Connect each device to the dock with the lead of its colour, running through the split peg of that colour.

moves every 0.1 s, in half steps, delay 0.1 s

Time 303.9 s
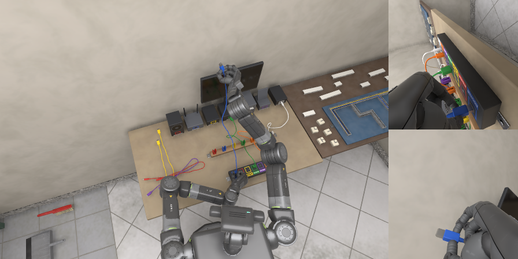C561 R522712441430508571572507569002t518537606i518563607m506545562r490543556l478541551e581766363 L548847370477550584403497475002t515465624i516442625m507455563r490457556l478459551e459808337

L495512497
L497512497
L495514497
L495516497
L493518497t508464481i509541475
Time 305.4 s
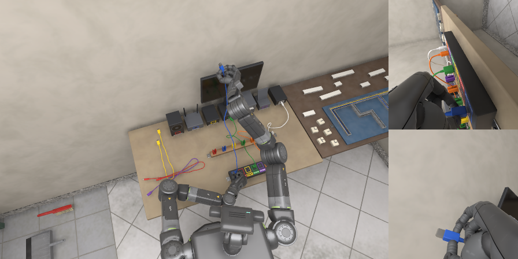C561 R522712441430508571572507569002t518537606i518563607m506545562r490543556l478541551e581766363 L548849370481549585404508474001t512464623i516441626m507455563r490457556l478459551e457814334

hold
Rt500509495i502489494 L498506498
L500508492
L500508490t511464481
L500508490
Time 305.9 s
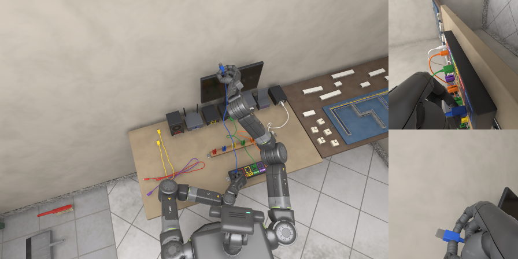C561 R522712441430508571572507569002t518537606i518563607m506545562r490543556l478541551e581766363 L548849370481550585404508473001t512464623i516441626m507455563r490457556l478459551e457814334

L497506497
L495506505
L495508507
L495508505
L496506501t512464481
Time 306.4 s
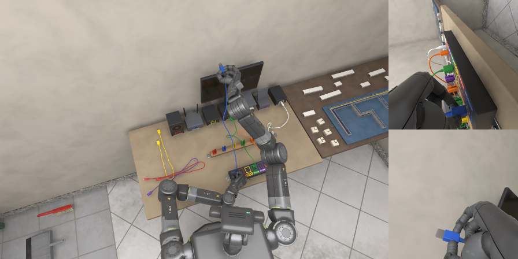C561 R522712441430508571572507569002t518537606i518563607m506545562r490543556l478541551e581766363 L547849370481550585404508474001t513464623i516441626m507455563r490457556l478459551e456814334

L497508497
L499508496
hold
hold
hold
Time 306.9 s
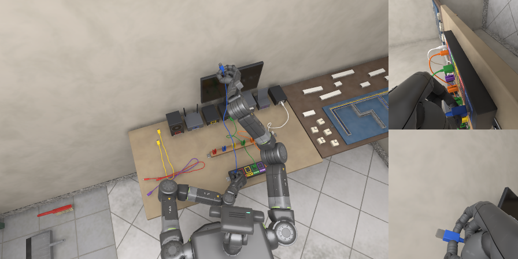C561 R521712441430508571572507569002t518537606i518563607m506545562r490543556l478541551e581766363 L547849370481550585404508473001t513464623i516441626m507455563r490457556l478459551e457814334

hold
hold
hold
hold
L499508494502500498500t513464481i510540475
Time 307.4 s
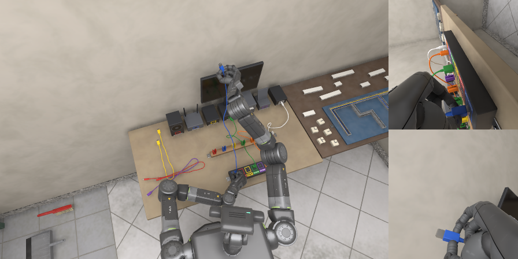C561 R522712441430508571572507569002t518537606i518563607m506545562r490543556l478541551e581766363 L547849370481550585404508473001t513464623i516441626m507455563r490457556l478459551e457814334

L498508490507498492500
L497508488507498492500
L498508490503498495500
L499506494
L498506502
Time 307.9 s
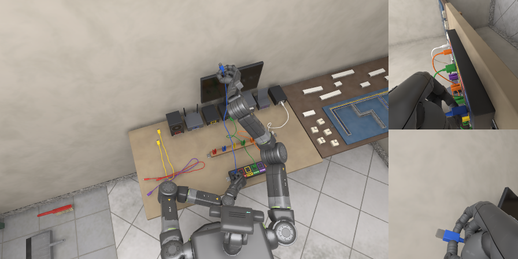C561 R522712441430508571572507569002t518537606i518563607m506545562r490543556l478541551e581766363 L547849369482546587405513473001t514464623i516441626m507455563r490457556l478459551e456816333

L497508507
L497506505
L498506498
L500506492
L502506489
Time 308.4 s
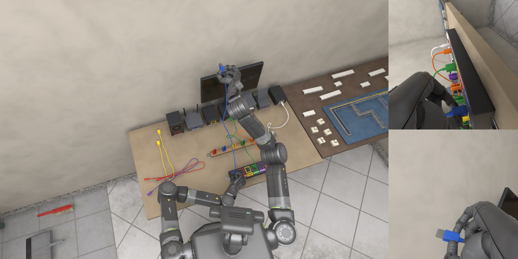C561 R522712441430508571572507569002t518537606i518563607m506545562r490543556l478541551e581766363 L547849370482547587405513473001t514464623i516441626m507455563r490457556l478459551e456816333

L502508489
L501506494
L498506502
L497506507
L497506505
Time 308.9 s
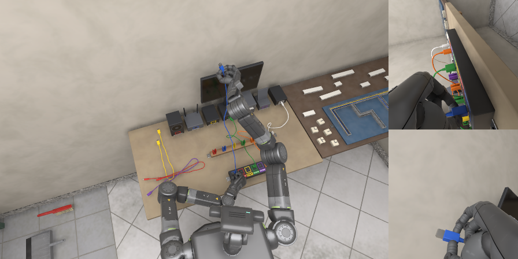C561 R521712441430508571572507569002t518537606i518563607m506545562r490543556l478541551e581766363 L547849370482546587405513473001t514464623i516442626m507455563r490457556l478459551e456817332

L498506500
L501506494
L502508489
L502506489t513463480i510540476
L501506494
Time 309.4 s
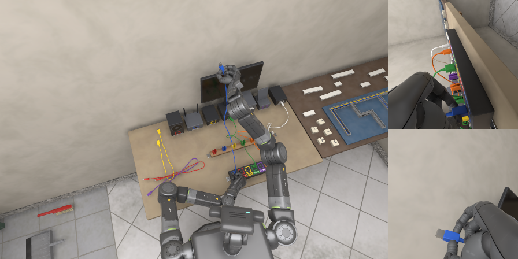C561 R521712441430508571572507569002t518537606i518563607m506545562r490543556l478541551e581766363 L547849369481546587405513473001t514464623i516441626m507455563r490457556l478459551e456817332

L498508502
L497508505
L497506505
L500506500
L503506493
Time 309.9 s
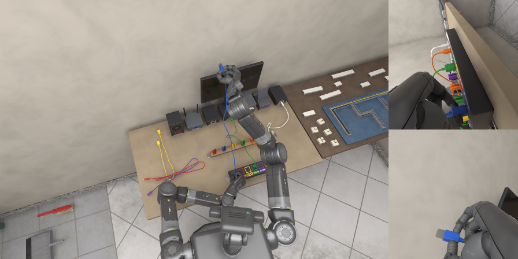C561 R522712441430508571572507569002t518537606i518563607m506545562r490543556l478541551e581766363 L547849370482547587405513473001t515464624i516442626m507455563r490457556l478459551e455817332

L504506489
hold
L501508494
L498508500
L497506505
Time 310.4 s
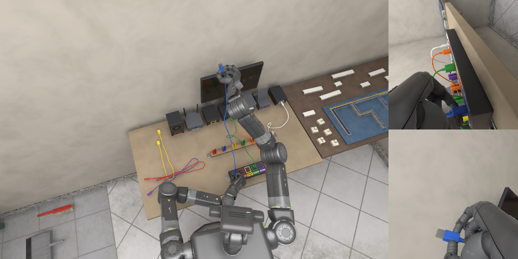C561 R521712441430508571572507569002t518537606i518563607m506545562r490543556l478541551e581766363 L547849369482546587405513473001t515464624i516442626m507455563r490457556l478459551e456818332

L497506505
L498508502
L500508498
L501508496
hold
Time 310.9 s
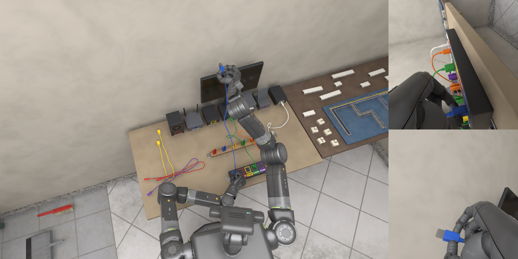C561 R522712441430508571572507569002t518537606i518563607m506545562r490543556l478541551e581766363 L547850370482546587405513473001t515464624i516442626m507455563r490457556l478459551e455818332

hold
hold
L499504496t511470486i508533482
L499502496t504488496i502514495
L500502498t500501500i500499500
L500498498t500501500
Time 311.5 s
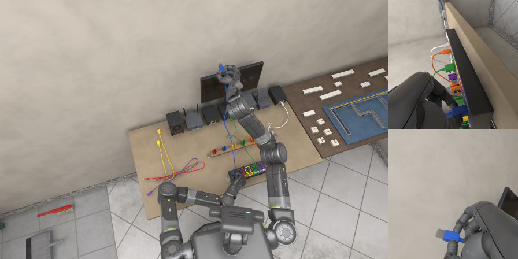C561 R522712441430508571572507569002t518537606i518563607m506545562r490543556l478541551e581766363 L547849370482547587405513473002t515465624i516441626m507455563r490457556l478459551e456818332

L500478498t501501500i500498500
L498450500502500500500t501501500i500498500
L495420515507500505500t500504500i499496500m500500501r500500501l500500501e500452520
L493402532510498510500t500507500i499493499m500501505r500501502e502434528
L490396549513496512500m500501504r500502506l501502505e504428528
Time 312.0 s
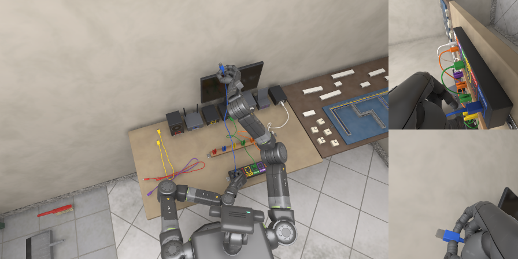C561 R522712441430508571572507569002t518537606i518563607m506545562r490543556l478541551e581766363 L546840371481545587405512473007t515468624i515438626m507455563r490457556l478459551e455813334

L488398558515494513500i500497500m500501507r500501504l500501503e503428522
L487398562518494515500m500500504l501503504e502428518
L488404558518496515500m500499504r500500502l501501503e503432514
L489424545513496513500m500500502
L491440533510496510500m500500502r500500502
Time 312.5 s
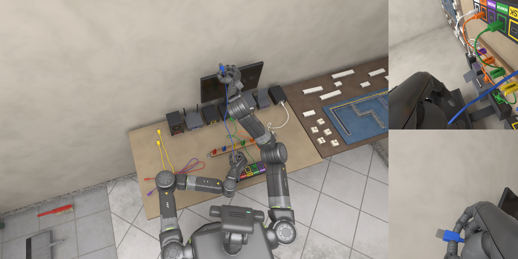C561 R522712441430508571572507569002t518537606i518563607m506545562r490543556l478541551e581766363 L544814386472530591405504470015t515474624i515432626m507456570r490459562l479462557e456794340

L493466516m499500502r500500502l500500502
Lm499500502r500500502
L498498498
Lm500500502r500501501
Lm500500501r500501501
hold
